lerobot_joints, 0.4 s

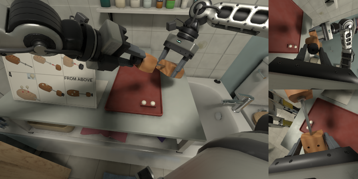R joints 119 76 -117 101 -55 83 -77, 390 -312 161, -7 49 -87, 99 14 0, 73. L joints 112 19 -100 112 -90 23 -101, 366 -159 260, 13 -84 -52, -48 -52 71, 41. Torso joints 372. Base. Head -26 46. Camera 113 -35 426, 62 -30 -72, -43 -90 0
{"right_j1.pos": 118.9, "right_j2.pos": 76.4, "right_j3.pos": -117.0, "right_j4.pos": 100.9, "right_j5.pos": -54.5, "right_j6.pos": 82.5, "right_j7.pos": -77.3, "right_grip.pos": 67, "left_j1.pos": 112.4, "left_j2.pos": 19.1, "left_j3.pos": -100.1, "left_j4.pos": 112.3, "left_j5.pos": -90.4, "left_j6.pos": 23.1, "left_j7.pos": -101.5, "left_grip.pos": 37, "t1.pos": 372.5, "forward.pos": 0.0, "left.pos": 0.0, "turn_left.pos": 0.0, "pan.pos": -25.6, "tilt.pos": 46.2}

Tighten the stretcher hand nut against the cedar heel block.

{"right_j1.pos": 118.9, "right_j2.pos": 76.5, "right_j3.pos": -117.0, "right_j4.pos": 100.9, "right_j5.pos": -54.5, "right_j6.pos": 82.5, "right_j7.pos": -77.3, "right_grip.pos": 58, "left_j1.pos": 111.9, "left_j2.pos": 19.4, "left_j3.pos": -99.9, "left_j4.pos": 112.2, "left_j5.pos": -89.9, "left_j6.pos": 22.9, "left_j7.pos": -49.9, "left_grip.pos": 37, "t1.pos": 373.3, "forward.pos": -0.1, "left.pos": 0.0, "turn_left.pos": 0.0, "pan.pos": -25.5, "tilt.pos": 46.2}
